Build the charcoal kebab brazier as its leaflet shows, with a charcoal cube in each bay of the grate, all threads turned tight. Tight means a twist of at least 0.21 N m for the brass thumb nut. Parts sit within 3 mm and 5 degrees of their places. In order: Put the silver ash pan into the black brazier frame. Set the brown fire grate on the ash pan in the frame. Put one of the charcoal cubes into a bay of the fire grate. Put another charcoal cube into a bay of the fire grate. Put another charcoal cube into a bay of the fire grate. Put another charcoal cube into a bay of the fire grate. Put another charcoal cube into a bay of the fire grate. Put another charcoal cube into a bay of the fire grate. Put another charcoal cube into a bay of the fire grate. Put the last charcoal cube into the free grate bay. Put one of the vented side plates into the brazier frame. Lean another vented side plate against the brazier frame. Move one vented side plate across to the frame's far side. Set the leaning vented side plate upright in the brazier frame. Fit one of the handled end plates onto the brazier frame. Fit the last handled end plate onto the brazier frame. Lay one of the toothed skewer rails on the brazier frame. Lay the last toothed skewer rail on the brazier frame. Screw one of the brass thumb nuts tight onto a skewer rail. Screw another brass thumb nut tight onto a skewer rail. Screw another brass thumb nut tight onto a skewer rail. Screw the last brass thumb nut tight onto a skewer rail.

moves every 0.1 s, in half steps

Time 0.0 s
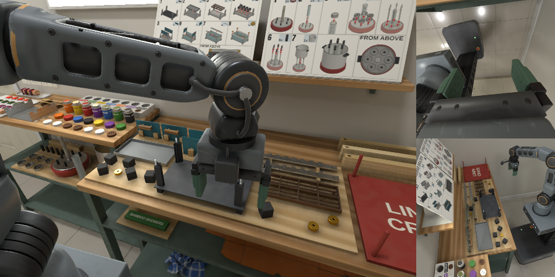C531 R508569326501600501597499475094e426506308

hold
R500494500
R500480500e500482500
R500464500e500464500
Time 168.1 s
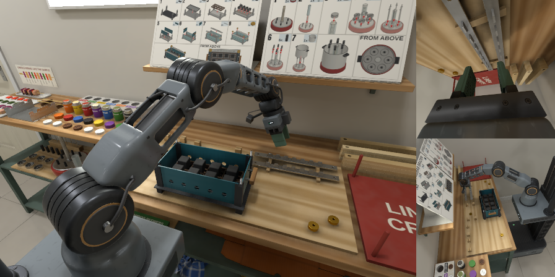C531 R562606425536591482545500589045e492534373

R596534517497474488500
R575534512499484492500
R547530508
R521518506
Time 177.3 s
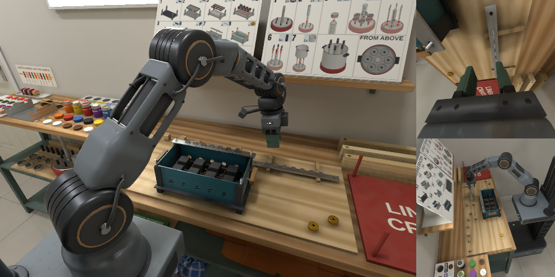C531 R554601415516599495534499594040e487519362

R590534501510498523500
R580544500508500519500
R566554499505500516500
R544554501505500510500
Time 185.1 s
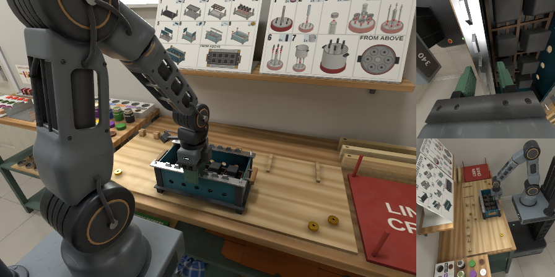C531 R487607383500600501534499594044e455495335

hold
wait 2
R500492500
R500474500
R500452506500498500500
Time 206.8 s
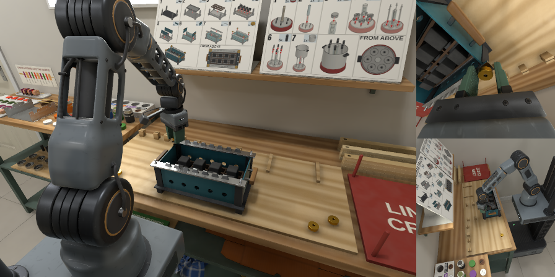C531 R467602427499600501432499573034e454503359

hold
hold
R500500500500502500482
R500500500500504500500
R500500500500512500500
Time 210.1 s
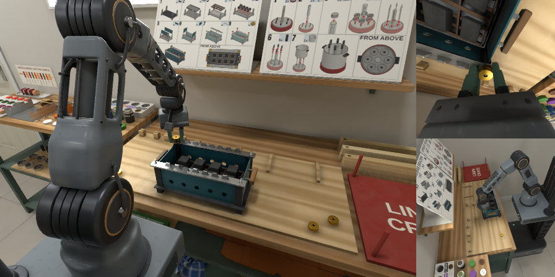C531 R467603427500600501401500488027e454503359

hold
hold
hold
R500500500500500500510
R500500500500496500506
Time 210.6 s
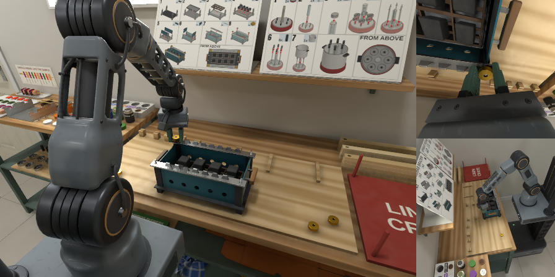C531 R467603427500600501400500499027e454503359

R500500500500488500500
R500500500500474500500
R500500500500440500500
R500500500500408500500
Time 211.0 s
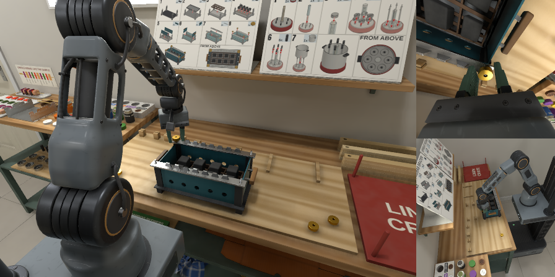C531 R467603427500600501406500467033e454503359

R500500500500392500500
R500500500500388500500
R500500500500388500500
R500498500500388500500
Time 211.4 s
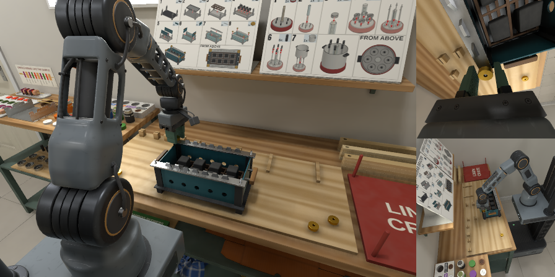C531 R467603427500600501460501409033e454503359

R500498500500388500500
R500500500500388500500
R502500500500388498500
R502500500500388498500
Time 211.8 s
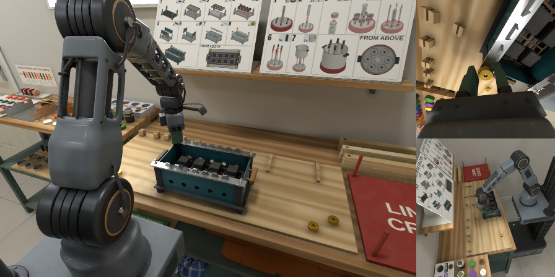C531 R467602427500600501530501405033e454503359

R500500500500388500500
R500500500500388500500
R500500500500388500500
R500500500500388500500
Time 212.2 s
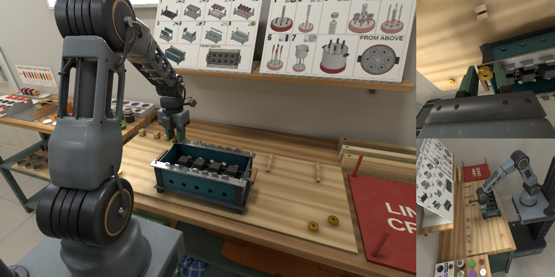C531 R467602427500600502594501467033e454503359

R500500500500388498500
R500500500500388498500
R500500500500390500500
R500500500500390500500
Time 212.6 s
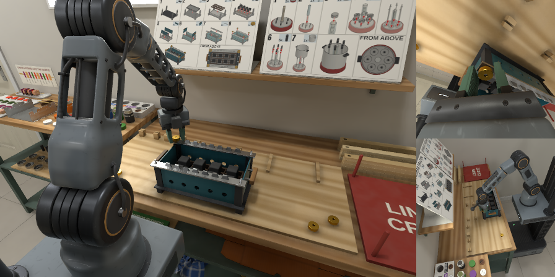C531 R467602427500600502593500538033e454503359

R500500500500388498500
R500500500500388498500
R500500500500388500500
R500500500500388500500
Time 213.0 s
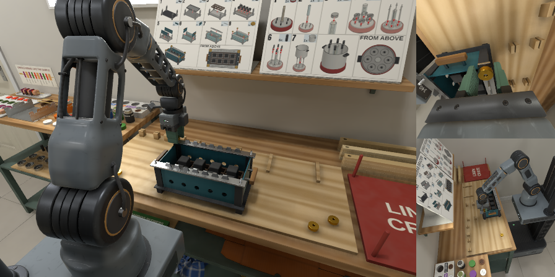C531 R467602427500600502526498597033e454503359

R500500500500386500500
R500500500500388498500
R500500500500390498500
R500500500500394500500
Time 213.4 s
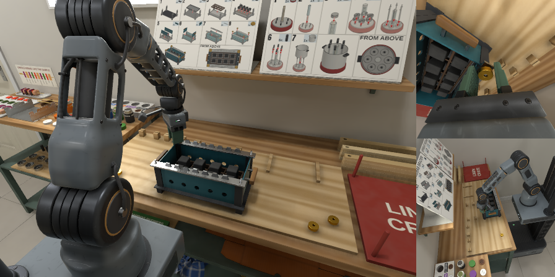C531 R467603427500600501447499585033e454503359

R500500500500432500500
hold
hold
hold
R500500500500502500483
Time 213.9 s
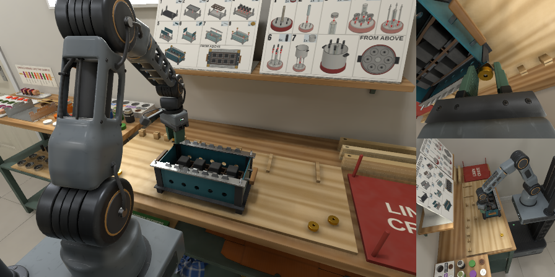C531 R467603427500600501431499573033e454503359

R500500500500504500500
R500500500500512500500
R500500500500526500500
R500500500500558500500
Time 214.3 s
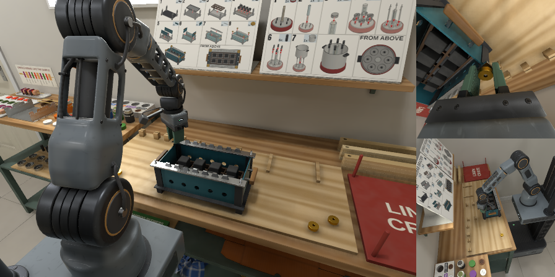C531 R467603427500600501443499582027e454503359

R500500500500592500500
R500500500500608502500
R500500500500612502500
R500500500500612500500
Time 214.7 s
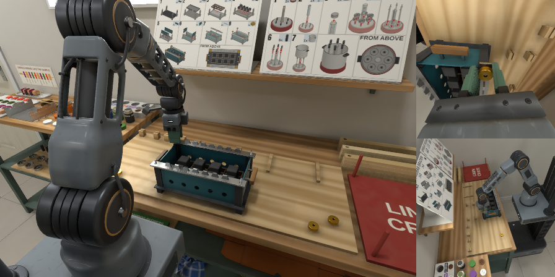C531 R467603427500600501508499600027e454503359

R500500500500612500500
R500500500500612500500
R500500500500612500500
R500500500500612500500
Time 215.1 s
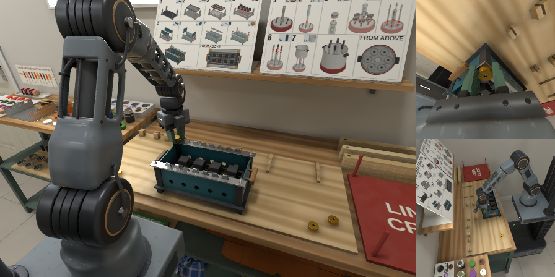C531 R467603427500600501584499554027e454503359

R500500500500612502500
R500500500502612502500
R500500500500612500500
R500500500500612500500
